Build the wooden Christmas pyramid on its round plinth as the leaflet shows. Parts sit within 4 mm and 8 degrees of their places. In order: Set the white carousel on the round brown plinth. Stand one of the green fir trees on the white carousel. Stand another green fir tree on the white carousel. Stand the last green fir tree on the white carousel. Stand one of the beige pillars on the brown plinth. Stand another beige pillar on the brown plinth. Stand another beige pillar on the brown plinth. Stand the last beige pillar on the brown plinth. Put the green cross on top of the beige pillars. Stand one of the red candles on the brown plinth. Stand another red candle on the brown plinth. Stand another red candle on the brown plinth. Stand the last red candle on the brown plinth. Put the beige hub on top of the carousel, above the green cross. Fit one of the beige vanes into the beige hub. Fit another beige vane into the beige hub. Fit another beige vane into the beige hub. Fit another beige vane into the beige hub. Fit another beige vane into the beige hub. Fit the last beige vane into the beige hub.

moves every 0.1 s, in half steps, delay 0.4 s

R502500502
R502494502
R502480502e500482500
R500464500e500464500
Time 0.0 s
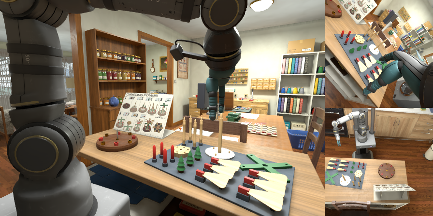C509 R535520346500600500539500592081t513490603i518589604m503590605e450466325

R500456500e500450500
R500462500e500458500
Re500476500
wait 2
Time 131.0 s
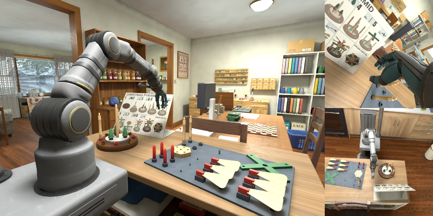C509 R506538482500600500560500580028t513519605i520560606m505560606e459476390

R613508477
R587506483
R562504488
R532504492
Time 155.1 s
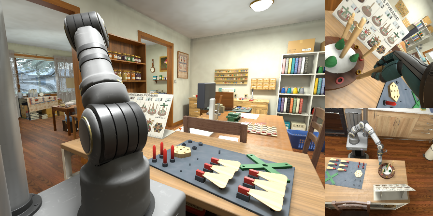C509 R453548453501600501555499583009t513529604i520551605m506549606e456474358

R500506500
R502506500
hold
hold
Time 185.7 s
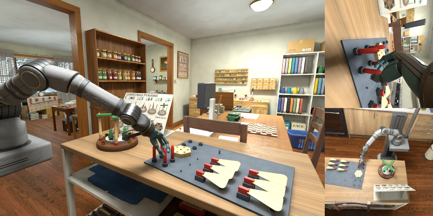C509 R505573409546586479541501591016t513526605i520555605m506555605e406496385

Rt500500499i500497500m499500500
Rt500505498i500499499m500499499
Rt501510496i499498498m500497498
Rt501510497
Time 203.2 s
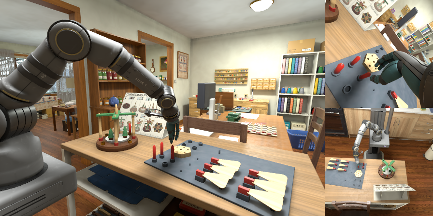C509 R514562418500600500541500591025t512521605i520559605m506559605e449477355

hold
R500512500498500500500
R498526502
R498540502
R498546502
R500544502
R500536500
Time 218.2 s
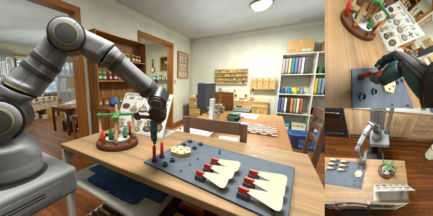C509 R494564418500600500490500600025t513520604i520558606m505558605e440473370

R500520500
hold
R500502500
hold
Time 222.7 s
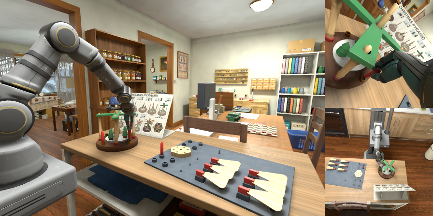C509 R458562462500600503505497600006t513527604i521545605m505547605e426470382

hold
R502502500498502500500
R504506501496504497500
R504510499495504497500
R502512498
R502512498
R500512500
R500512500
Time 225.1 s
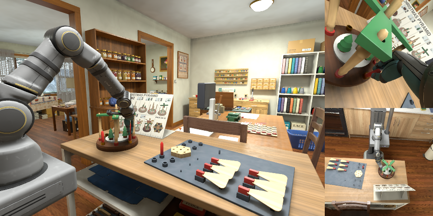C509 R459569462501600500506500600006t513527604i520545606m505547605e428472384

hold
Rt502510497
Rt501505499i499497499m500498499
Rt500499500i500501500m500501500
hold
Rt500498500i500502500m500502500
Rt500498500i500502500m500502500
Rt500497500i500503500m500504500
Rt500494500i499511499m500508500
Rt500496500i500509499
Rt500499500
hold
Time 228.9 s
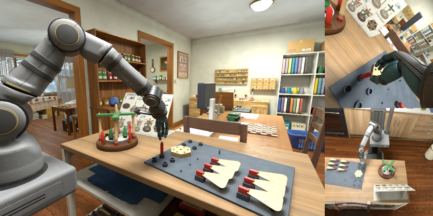C509 R502563428500600499541500591026t512520605i520558605m505559605e437472373

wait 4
R502512500
R502524500
R502538500
R500542500e519516508
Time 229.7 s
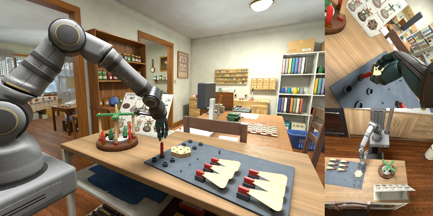C509 R502563427500600499541500591026t512520605i520558605m505559605e437472373

R500540500502502500500e517516507
R500532500
R500520500
R500510500500500500500
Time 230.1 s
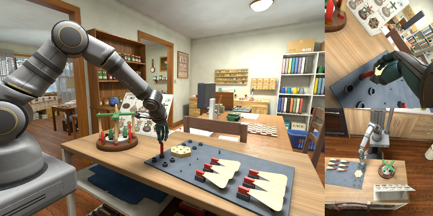C509 R503568427500600499541500591026t512520605i520558605m505559605e440474374

hold
hold
Rt500504500i500498500m500497500
Rt500506500i500496500m500495500
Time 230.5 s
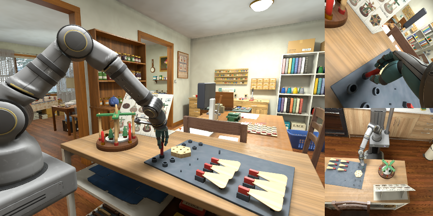C509 R502573428500600500541500591026t512520605i520558605m505559605e441476375

Ri500496500
Rt500505500i500496500m500495500
Rt500505500i500496500m500495500
Rt500505500i500496500m500495500
Rt500505500i500495500m500495500
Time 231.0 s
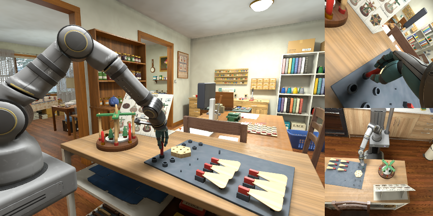C509 R502573428500600500541500591017t513525605i520555605m505554605e441476375

Rt500500499i500495500m500495500
Rt500503499i500499500m500499499
Rt501508497i499499499m500498498
Rt501513496i499498498m500497497
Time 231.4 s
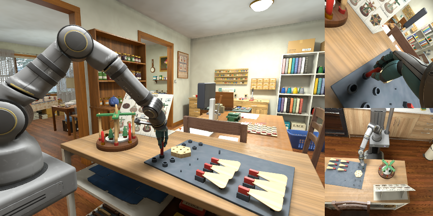C509 R502573428500600500541500591009t513529605i520551605m505550606e441476375

Rm500496498
Rt501509497i499495498
hold
Ri499495499
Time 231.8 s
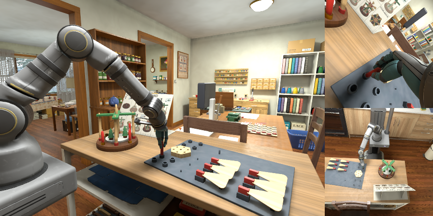C509 R502573428500600500541500591007t513530604i520551605m505549605e441476375

hold
hold
R502484500
R500468500
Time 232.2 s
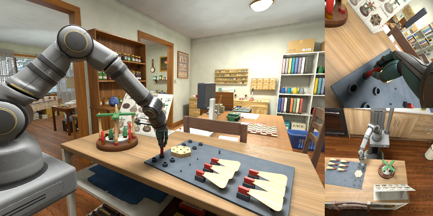C509 R502573428500600500541500591007t513531604i520551605m505549605e441476375

R497444504
R488430508
R474412519500502500500
R453402533500506500500
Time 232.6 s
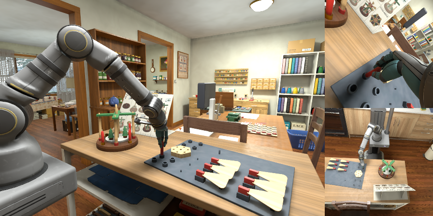C509 R503570427500600500541500591007t513531604i520551605m505549605e440475374

R434402546500510500500
R420408555500514500500t499508497
R410420562500516500500
R405426567500518500500
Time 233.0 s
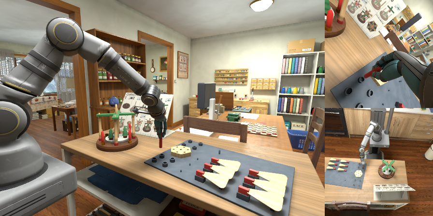C509 R497555431500600500543500590007t513531604i520551605m505549605e432469373

R402434570502518500500
R400436570502520500500
R400438570502520500500
R400436570500520500500
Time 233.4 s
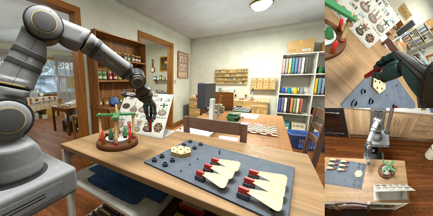C509 R484543440501600500550500587007t512531604i520551605m505549605e419463371

R400436570500518500500
R402436570500520500500
R400438570502520500500
R400438570502520500500
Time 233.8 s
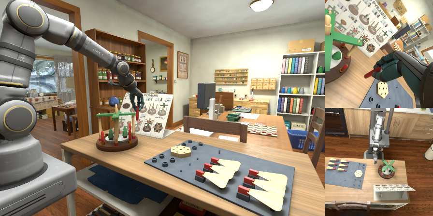C509 R467532452501600501559499581007t512531604i520551605m505549605e411461369

R400438570502518500500
R400438570500518500500
R398444572500518500500
R396454573500520500500t501508498i499495498
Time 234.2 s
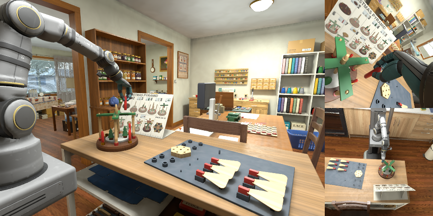C509 R450522464501600501568499574007t512531604i520551605m505549605e406461371

R398484572502520498500
R405520567502518498500
R426568553502518500500
R450602535500518500500
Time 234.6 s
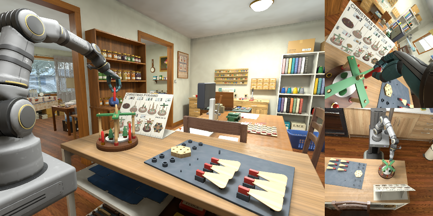C509 R433512477501600501575499566007t512531604i520551605m505549605e402465379

R476626518500518500500
R491634506500518500500
R500636502502516498500e471532531
R502634500502514500500e471536533
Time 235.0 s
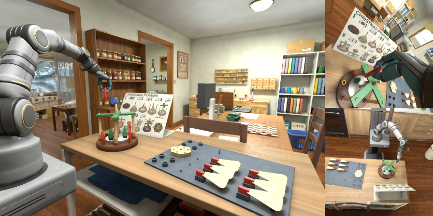C509 R419520487502600501582498557007t513530604i520550605m505549605e396471390

R502626498500510500500
R502614498500508500500
R502588498
R502562498
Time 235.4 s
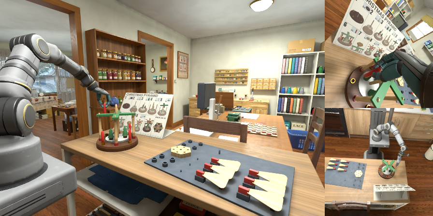C509 R418546488503600501588497548007t513530604i520550605m505549605e392477396

R502536498
R502520498
R502510498
R502506498
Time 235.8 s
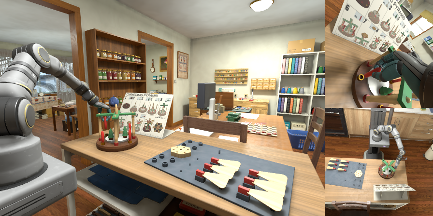C509 R418560488503600501589497545007t513530604i520550605m505549605e389482401

hold
hold
hold
hold
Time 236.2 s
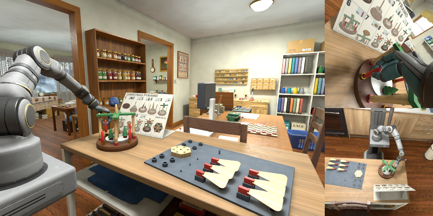C509 R418562488503600501589497545007t513530604i520550605m505549605e388483401

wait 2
R502500500502500500500
R504502501
R506504499504500501500
R506506499
R504506499504502501500
R502508500
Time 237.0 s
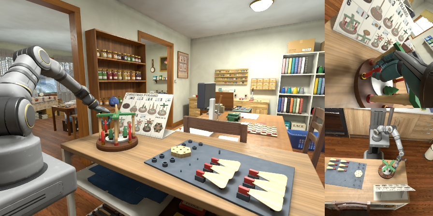C509 R418563488503600502589497546007t513530604i520550605m505549605e388483401

R502510500
R502512498500500500500
R502512498
R502512498
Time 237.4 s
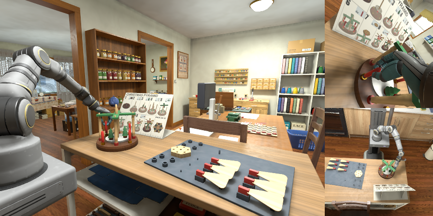C509 R418564488503600504589496545007t513530604i520550605m505549605e388484402

R502512500
R502514500
R502514500
R502514498
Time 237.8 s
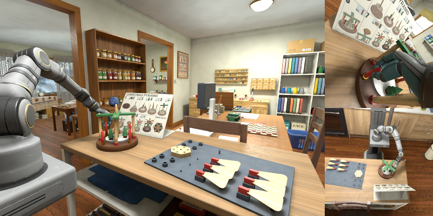C509 R418566488503600504589496545007t513530604i520550605m505549605e388484402

R502512498
hold
hold
hold
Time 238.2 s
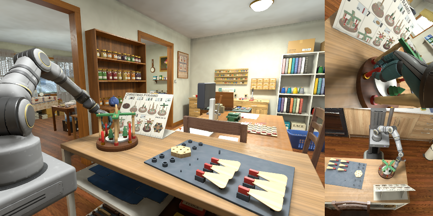C509 R418569488503600504589496545007t513530604i520550605m505549605e387485403

R502500500
hold
hold
hold
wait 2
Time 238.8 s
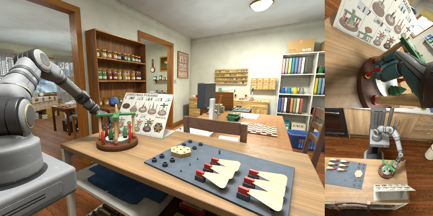C509 R418569488503600504589496545007t513530604i520550605m505549605e387486403

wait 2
Rt501506498i500497499m500498499
Rt500502500i500499500m500499500
Rt500499500i500501500m500501500
Rt500499500i500502500m500502500
Rt500498500i500502500m500502500
Rt500498500i500503500m500503500
Rt500493500i500505500m500506500
hold
Ri500502500
hold
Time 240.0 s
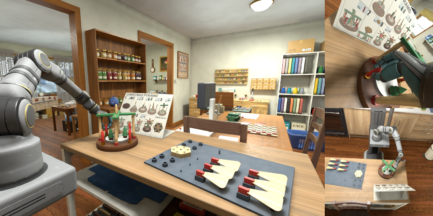C509 R418569488503600504589496545012t512528605i520553605m505551605e387486403

hold
hold
R502484498i500501500
R502468498
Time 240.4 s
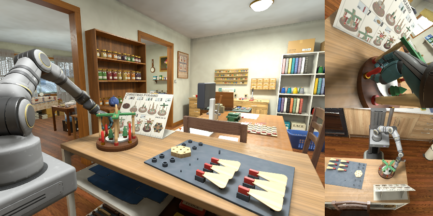C509 R418569488503600504589496545022t512522605i520556605m505557605e387486403

R502448498
R502432498
R504406499500498500500
R512386500500496500500
R533374500500492500500
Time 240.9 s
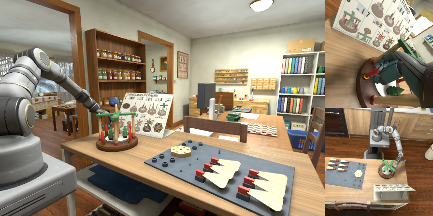C509 R418565488503600504589496545023t512521605i520557605m505557605e388484402

R557380501500490500500
R587402501498488500500
R612428500498486500500
R631462495498486500500
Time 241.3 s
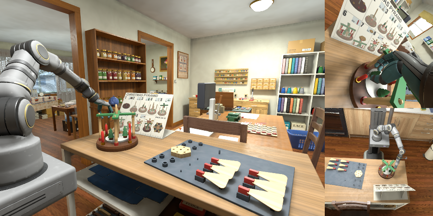C509 R420548488503600504588496547023t512521605i520557605m505557605e391478397

R640486491500484500500
R642508483500484500500
R641518477500484500500t500497500i500503500m500504500
R638526470500484500500t500492500i500508500m500509500
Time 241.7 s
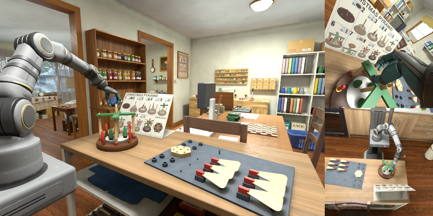C509 R436534488503600503584496553023t512521605i520557605m505557605e399474394

R636526464500486500500t500486500i500513500m500514500
R633528457500486500500t500483500i500517500m500517500
R631528448500484500500t500481500i500516500m500518500
R626528441500484500500t501481499i500515500m500518500
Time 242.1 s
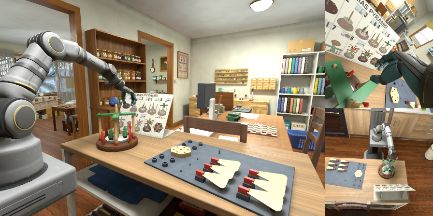C509 R460536484502600503579497561029t512519605i520560605m505560605e410474394

R623528433500484500500t501486498i499511500m500514500
R619528426500484500500
R616528421500484500500i500505499
R609530414500484500500
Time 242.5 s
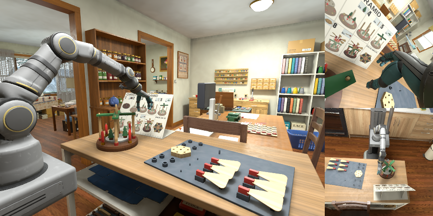C509 R485541475502600503572497569076t513495605i520583605m505584605e422475392

R604532408498484500500
R597540403498484500500
R588550403498486500500
R578570407500486500500
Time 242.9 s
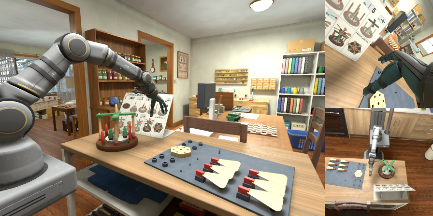C509 R504547461501600503566497575081t513490603i520589604m505589605e435477385

R563586417500488500500
R545600436500490500500
R531602455500492500500
R515586476
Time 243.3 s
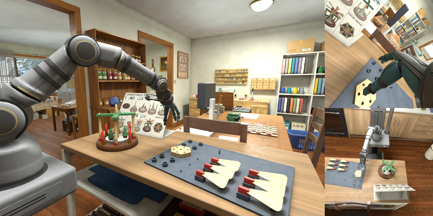C509 R518556445501600502559498581081t513490603i520589604m505590605e446481376

R508562489
R501538496
R500522498
R500512500
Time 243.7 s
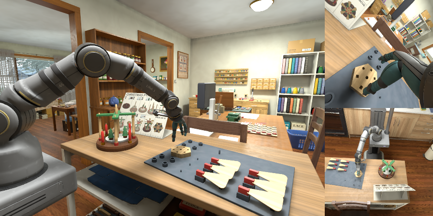C509 R523572438501600502555498583081t513490603i520589604m505590605e455489371

R500506500
hold
R500502500
hold
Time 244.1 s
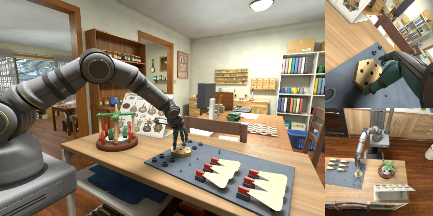C509 R523576437501600502555498583081t513490603i520589604m505590605e457491371

hold
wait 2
Rt500498500i500502499m500501500
Rt500493497i499508496m500505497
Rt500486492i498513492m499512493
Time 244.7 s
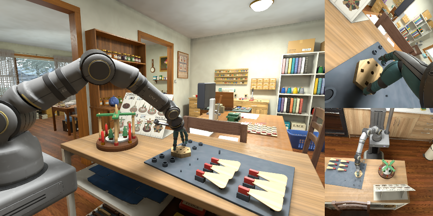C509 R524576437501600502555498583081t513489603i520589604m505590605e457492371

Rt498484489i498518488m498516489
Rt499486489i499516488m498516489
Rt500492492i499512490m499511491
Ri500507492m500506495
Rt501498498i500503496m500502498
hold
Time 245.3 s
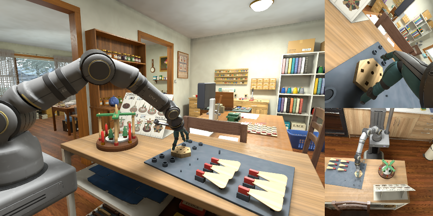C509 R524576437501600502555498583081t512473593i518605596m504605595e457492371

hold
hold
hold
R500510500t500503504i500496504m500496504
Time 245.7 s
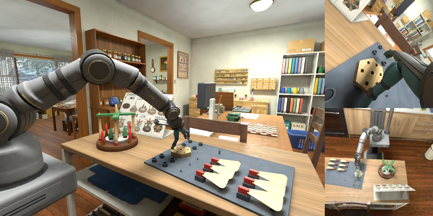C509 R524576437501600502555498583081t513469589i518610589m503611591e457492371

R500520502t500509508i500490508m500491508
R500532502t500510509i500492507m500493506
R500534502t500506504i500496502m500498500
R500532500t500496496i500498501m500497501
R500528500t500498498i500496503m500495503
Rt500500499m500496504
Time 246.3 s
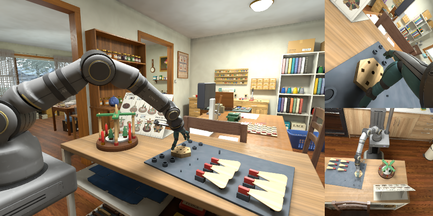C509 R523579438501600502555498583081t513476596i518603596m504604597e458493371

R500508500t500503502m500497503
R500502500500500498500
Rt500502502i500496502m500496502
Rt500503502i500493504m500494503
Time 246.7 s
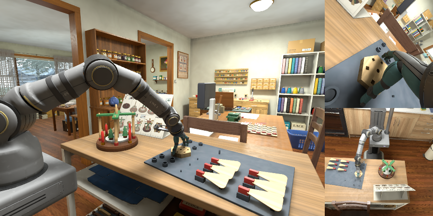C509 R523584438501600502555498583081t513475595i518601597m504601598e460496371

R500498500t500504502m500494503
Rt500505503i500499500m500495503
Rm500495502
Rt500503502i500503498m500495502
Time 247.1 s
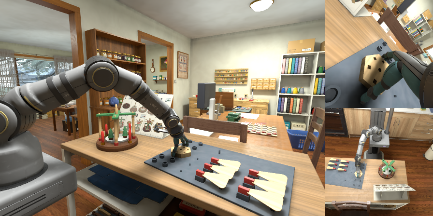C509 R523585438502600502555497583081t513479597i518596600m504596602e460496371

Rt500504502i500502499m500495501
Rt500505503
Rt500506503m500499500
Rt500512503i500493503m500495501
